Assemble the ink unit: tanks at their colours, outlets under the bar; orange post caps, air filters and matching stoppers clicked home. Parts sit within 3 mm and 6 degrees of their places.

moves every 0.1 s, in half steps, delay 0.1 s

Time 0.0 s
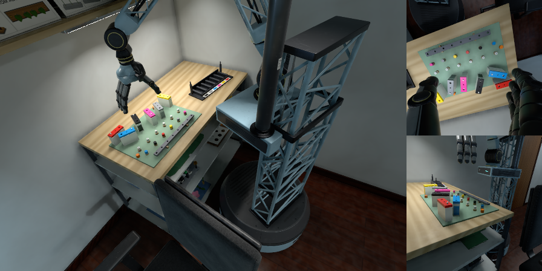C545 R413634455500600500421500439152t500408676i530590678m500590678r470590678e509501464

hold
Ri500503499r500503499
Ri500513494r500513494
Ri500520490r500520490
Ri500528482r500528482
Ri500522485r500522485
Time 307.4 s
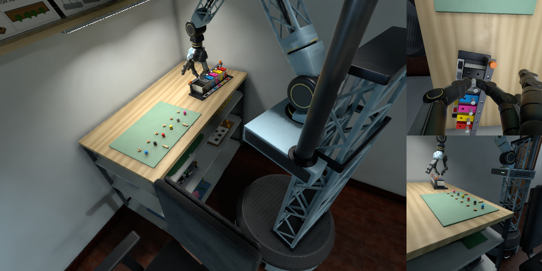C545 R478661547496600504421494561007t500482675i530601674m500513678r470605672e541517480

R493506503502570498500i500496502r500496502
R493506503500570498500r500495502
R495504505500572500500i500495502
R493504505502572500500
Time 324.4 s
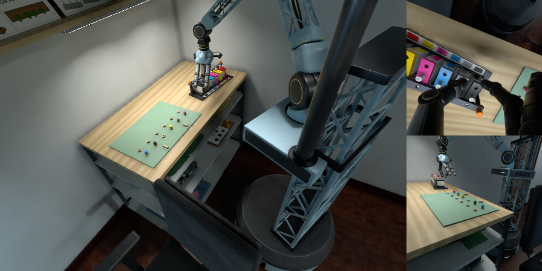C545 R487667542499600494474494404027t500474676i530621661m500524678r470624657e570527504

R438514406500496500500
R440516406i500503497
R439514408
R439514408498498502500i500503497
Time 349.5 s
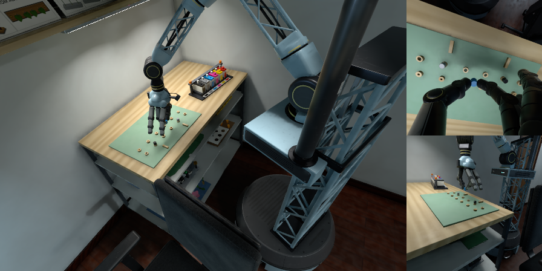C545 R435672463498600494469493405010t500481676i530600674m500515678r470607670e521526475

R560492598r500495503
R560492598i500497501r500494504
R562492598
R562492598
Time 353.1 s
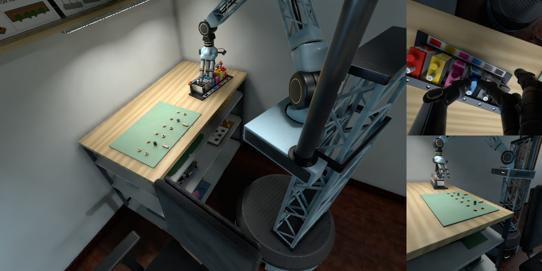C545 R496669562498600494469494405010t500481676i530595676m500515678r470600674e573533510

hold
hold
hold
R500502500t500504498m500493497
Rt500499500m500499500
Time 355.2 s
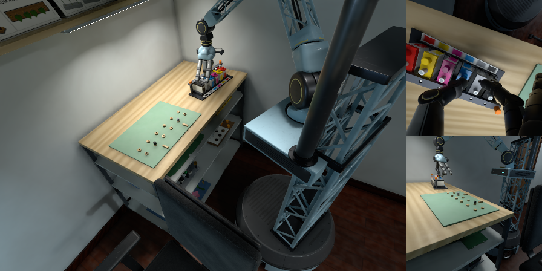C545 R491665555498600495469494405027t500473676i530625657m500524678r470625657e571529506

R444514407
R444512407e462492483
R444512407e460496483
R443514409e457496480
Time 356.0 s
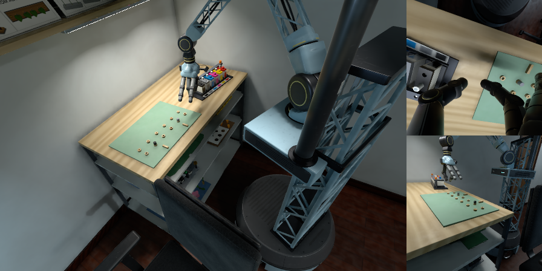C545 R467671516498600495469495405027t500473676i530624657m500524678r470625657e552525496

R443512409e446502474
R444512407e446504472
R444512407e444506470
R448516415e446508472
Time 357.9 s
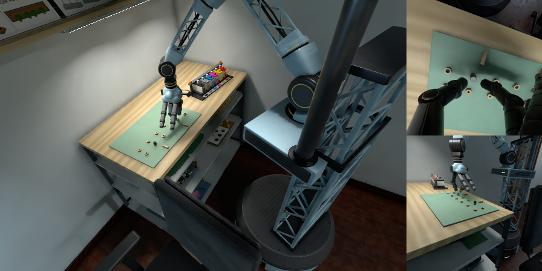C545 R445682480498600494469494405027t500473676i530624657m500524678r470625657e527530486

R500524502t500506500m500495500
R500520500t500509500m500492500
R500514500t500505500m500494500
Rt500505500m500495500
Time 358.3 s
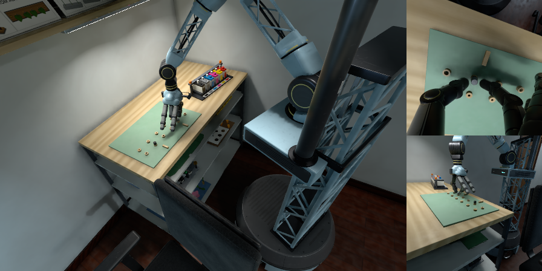C545 R445686480498600494469494405019t500478676i530624657m500521678r470625657e525532487

Rt500502500m500499500
Rt500504499i500499502m500495498r500499501
R500496500t500506497i500494505m500490496r500496504
R500486500t500508497i500493506m500487495r500491507
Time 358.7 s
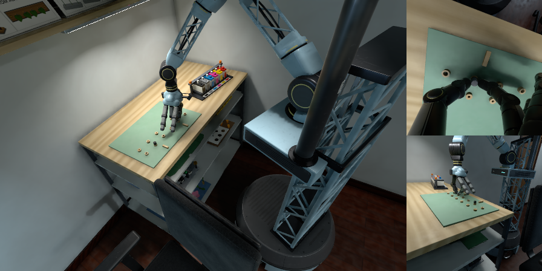C545 R445687480498600494469494405013t500481676i530625657m500518678r470625657e524533487

R502474502i500490508r500491507
R510452514t500508497i500493505m500487495r500492506
R519438532i500495503r500492506
R534446559i500498501r500492505
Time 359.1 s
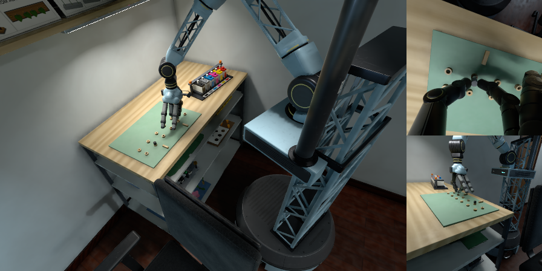C545 R446682481498600494469494405011t500482676i530611668m500516677r470615665e528530487

R548468582498500500500i500501499r500492505
R554484595r500492505
R556486595r500492505
R554486593i500505497r500492504
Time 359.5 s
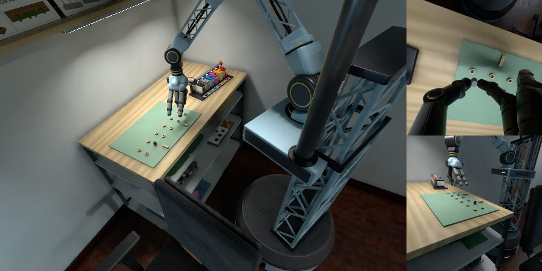C545 R455674497498600494469493405011t500482676i530603673m500516677r470606671e540526491

R556486595
R556486595
R556486595r500496502
R556488593
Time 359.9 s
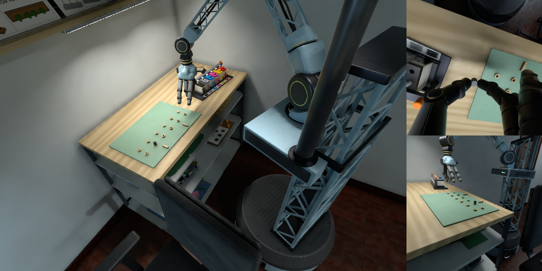C545 R466670516498600493469493405011t500482676i530607671m500516677r470598675e552526497

R556488595
R554486595
R552486593
R548492582
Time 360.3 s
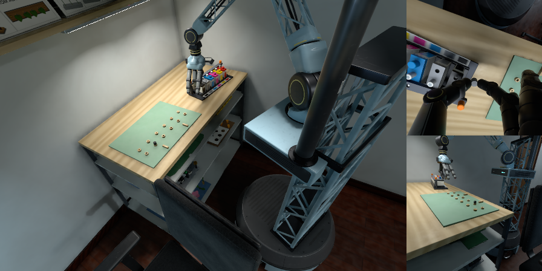C545 R478668536498600493469493405011t500482676i530608670m500516677r470595677e562527503

R541498568
R528504548
R519508532
R509508518
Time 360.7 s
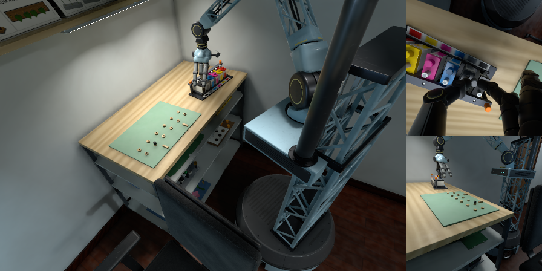C545 R487667551498600493469493405011t500482676i530608670m500516677r470595677e568530507

R504506509502500498500
hold
R500500500502500500500
hold
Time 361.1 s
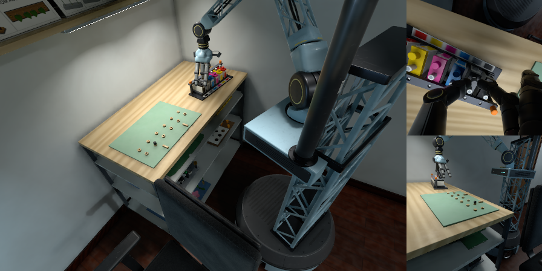C545 R488668554499600494469494405011t500482676i530608670m500516677r470595677e568531508

hold
hold
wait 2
R502502498
R502504498498500502500
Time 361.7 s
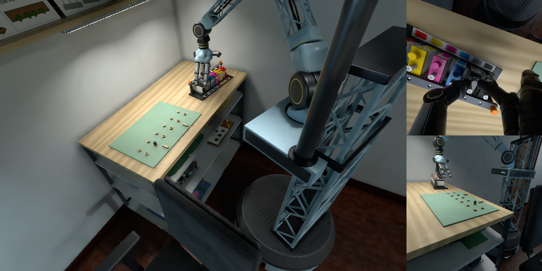C545 R488668554498600494469494405011t500482676i530608670m500516677r470595677e568531508

hold
R500504500
R498504500
R498506500
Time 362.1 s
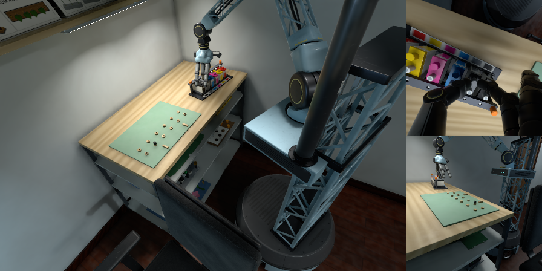C545 R488669553498600493469493405011t500482676i530608670m500516677r470595677e569532509

R498506502
R498506500
hold
hold
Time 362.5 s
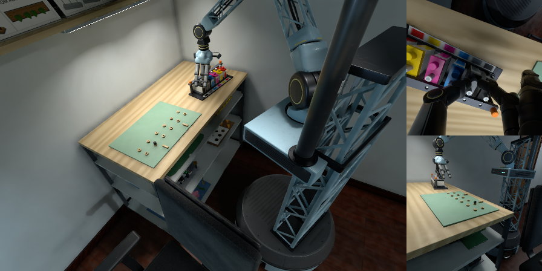C545 R488670553498600493469493405010t500482675i530608670m500516677r470595677e568532509

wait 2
Rt500504499m500494498
R502502500t500499500m500499500
Rm500501500
Rt500499500
R500502500t500499500m500501500
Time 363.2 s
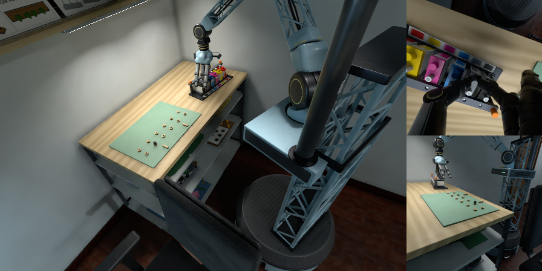C545 R488670553498600493469493405013t500481676i530608670m500517678r470595677e568532509

Rt500499500
Rt500494500i500501499m500505500r500502499
Rt500493500i500508494m500506500r500516491
Rt500494500i500507495m500505500r500519489
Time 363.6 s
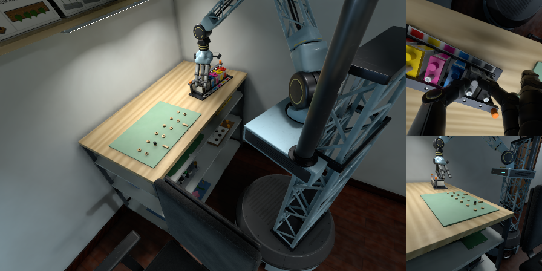C545 R488671553498600493469493405016t500479676i530608670m500519678r470595677e568533509

Rt500497500i500515489r500519488
R500494500r500516489
R498484498r500512491
R492476488r500508493
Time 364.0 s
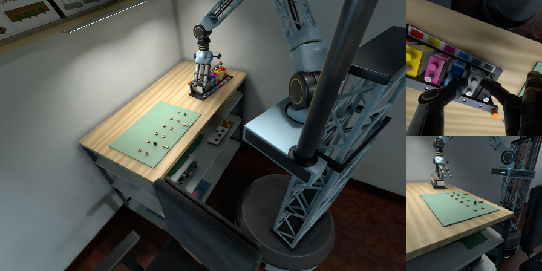C545 R488670553498600493469493405026t500474676i530618663m500524678r470616664e568532509

R478476464i500505496
R465482437i500505496r500503497
R452494416i500504496
R446506407r500505496
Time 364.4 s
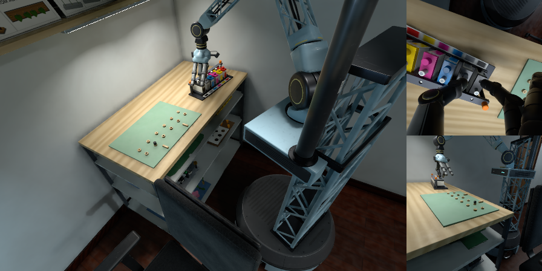C545 R484666547498600493469493405026t500474676i530623659m500524678r470620661e567528505

R444512407i500502498r500505496
R444512405i500503497
R444512405r500501499
R444512405i500505496r500501499
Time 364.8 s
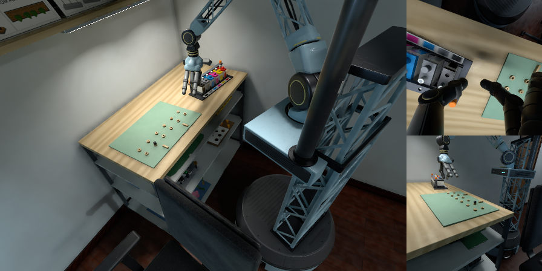C545 R472668527498600494469493405026t500474676i530621660m500524678r470624658e557525499

R444510405
R446510405i500504496e454500475
R444510405i500501499e452504475
R444512405e448504472
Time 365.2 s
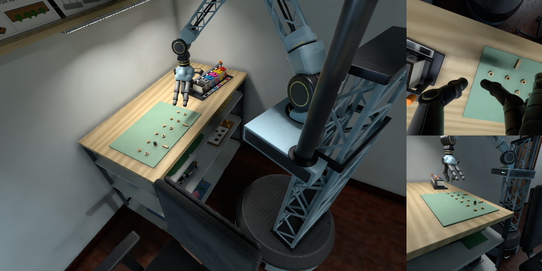C545 R460670507498600494469494405026t500474676i530625657m500524678r470623658e546524493

R444512405e444504470
R446512405e444506470
R446512405
R444510405
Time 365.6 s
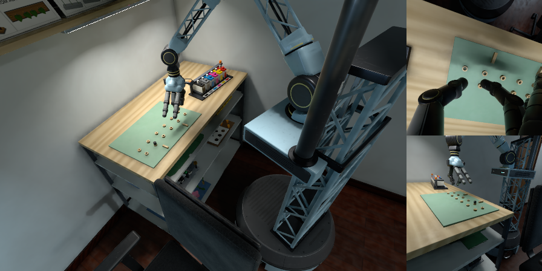C545 R449673487498600494469493405026t500474676i530625657m500524678r470623658e535525487

R444510405
R444512407500500500500
R446512407
R444512405
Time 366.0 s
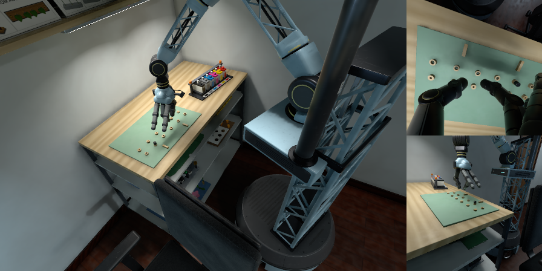C545 R437675467498600494469494405026t500474676i530625657m500524678r470623658e522527479

R444510405
R447512409
R455514421
R464514439
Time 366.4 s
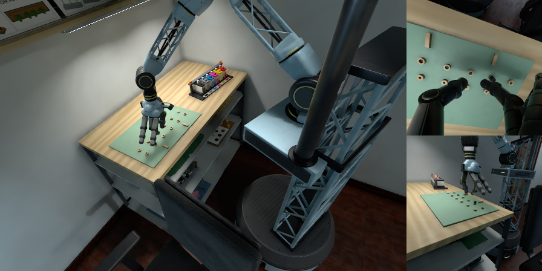C545 R425678447499600494469494405026t500474676i530625657m500524678r470623658e510531469

R477516459
R486516475
R492510486
R497506493
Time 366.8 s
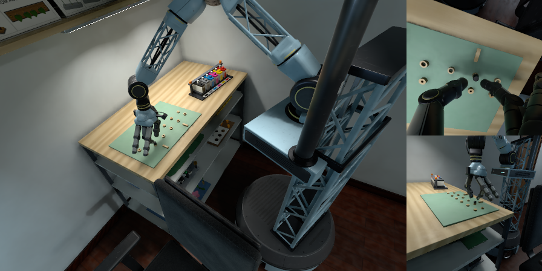C545 R419681437498600494469494405026t500474676i530625657m500524678r470623658e503535464

hold
hold
hold
hold
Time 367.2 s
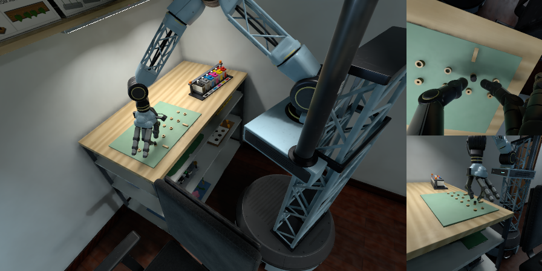C545 R419682437498600494469493405026t500474676i530625657m500524678r470623658e503535464

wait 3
R500508500
R500518500t500502500m500498500
R500526500t500505500m500495500
R500522500t500509500m500492500
R500512500500500500500t500505500m500495500
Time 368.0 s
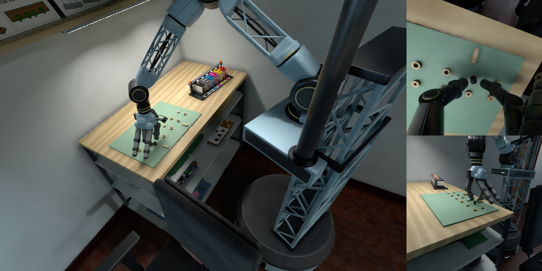C545 R419685436498600494469493405024t500475676i530625657m500522678r470623658e501537464

R500504500t500505500m500495500
Rt500501499m500498499r500501499
Rt500504498i500497503m500493497r500499500
R500498500t500507497i500493506m500489495r500495504
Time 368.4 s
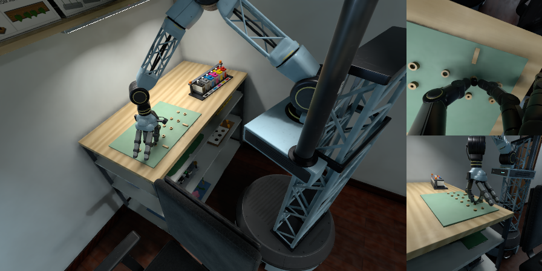C545 R419687437498600494469494405013t500481676i530625657m500517678r470623659e500538464

R500486500t500508497i500493506m500488495r500492506
R501472504i500492506r500493506
R511450518i500492506m500489496r500495504
R522438538i500492506r500498502
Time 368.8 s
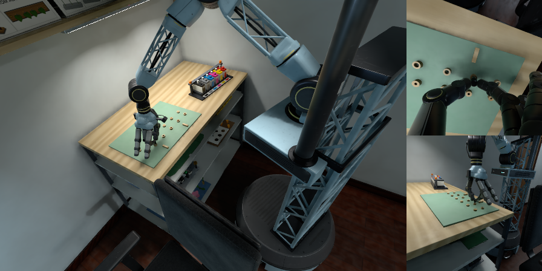C545 R419683437498600494469494405011t500482675i530617664m500516677r470611668e502537464

R539450564i500492505r500497502
R550472586i500492505
R555486599i500492505r500498501
R557490600i500492505r500498501
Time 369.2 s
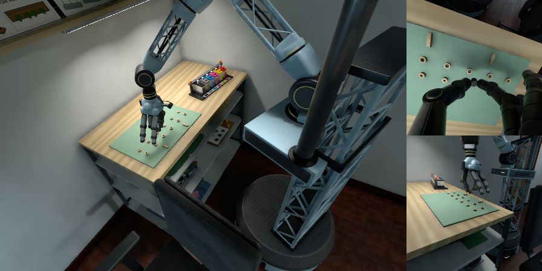C545 R427674452498600494469494405011t500482675i530607670m500516677r470609670e513529470

R558490598i500492504r500498501
R556490597i500495503r500496502
R556490597e557494547
R556490597i500497501r500496502
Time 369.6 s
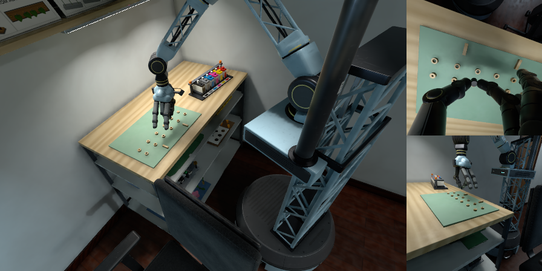C545 R439672472498600494469493405011t500482675i530599675m500516677r470605672e525526479

R555490599i500499500r500496502
R555490599i500499500r500496502
R558490598i500498501r500496502
R558490598
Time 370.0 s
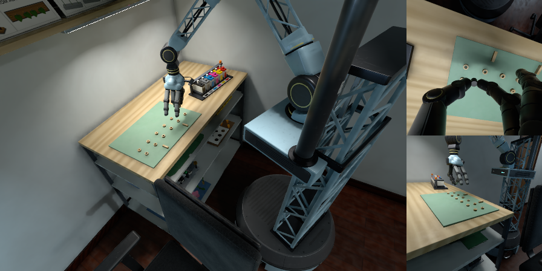C545 R451670493498600493469493405011t500482675i530597675m500516677r470600674e537525488

R556490597i500497501r500497501
R555490599
R557490600r500497501
R558490598
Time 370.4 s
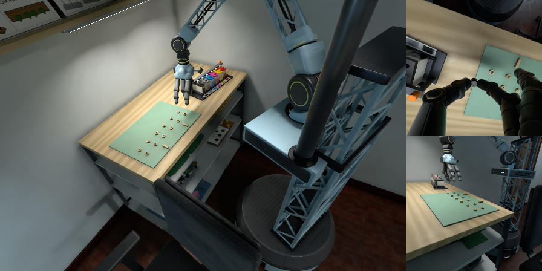C545 R463668514498600493469493405011t500482675i530594676m500516677r470597675e549524494

R556490597
R554492597
R550496586
R542500571
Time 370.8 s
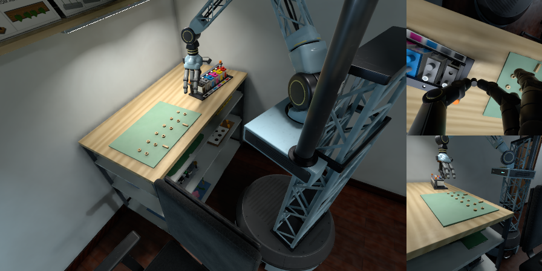C545 R475666534498600493469493405011t500482675i530594676m500516677r470596676e559526501

R529506552
R518510534
R511510520
R506506509
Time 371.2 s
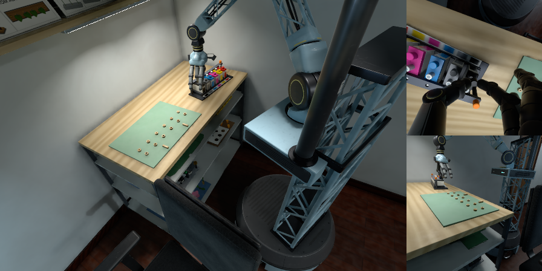C545 R480667544498600493469493405011t500482675i530594676m500516677r470595676e563529505

hold
hold
hold
hold
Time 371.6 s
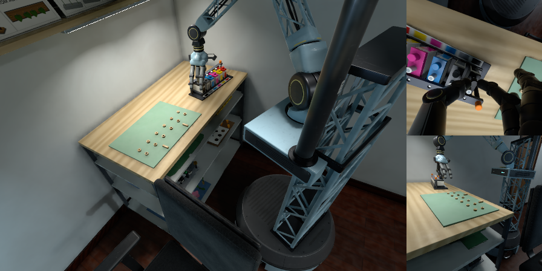C545 R481668544498600493469493405011t500482675i530594676m500516677r470595676e564530505

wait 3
R500502500
R498504502
R498504502
R498504500
R498504500502500502500
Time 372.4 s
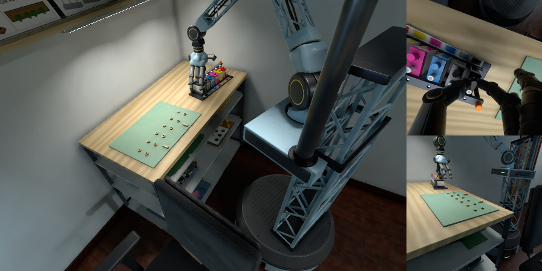C545 R481669545498600493469493405011t500482675i530594676m500516677r470595676e563530506

R498504500
R500504500
R500506500
hold
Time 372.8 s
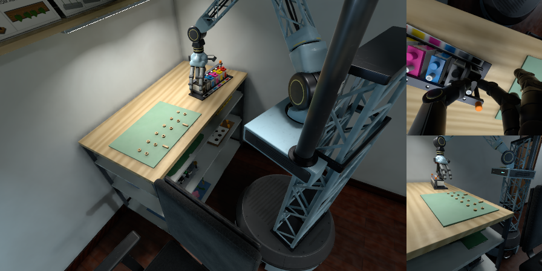C545 R480670545497600494469494405011t500482675i530594676m500516677r470595676e563530506

hold
hold
R500500500t500506498m500492497
Rt500502499m500497499
Rt500499500m500501500
